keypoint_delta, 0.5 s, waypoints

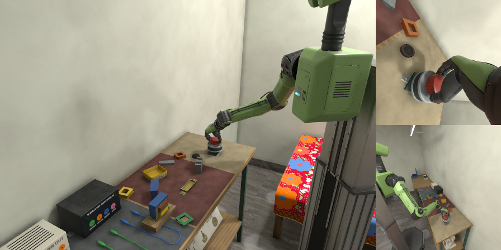R 150 730 1462, 29 89 34, -79 2 61, 53, tips 15 13 124, 24 80 126, 6 81 125, -10 42 56. Camera 816, 0 40 92, 100 1 0

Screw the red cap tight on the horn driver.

R484499549475502398591502423t501513499i499494499m500493499r500499500
